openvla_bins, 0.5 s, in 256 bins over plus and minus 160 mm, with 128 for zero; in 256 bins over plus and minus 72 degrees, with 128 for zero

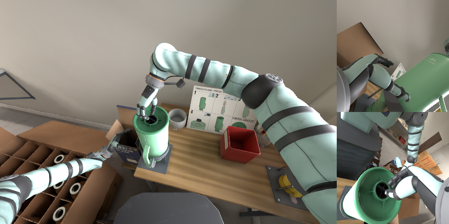R -72 11 462, 0 66 75, -70 54 -47, 12, tips 12 27 104, 18 52 105, 3 52 106. L -205 134 617, 95 -17 -26, -3 78 -62, 81, tips 13 11 103, 17 -85 105, 3 -90 105. Base. Head 0 45. Camera 736, 0 -66 -75

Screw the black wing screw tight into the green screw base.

128 128 128 128 119 119 41 128 128 128 128 128 128 128 128 128 128 128 128 128 128 128 255 128 128 128 128 128 128 128 128 128 128 128 128 128 128
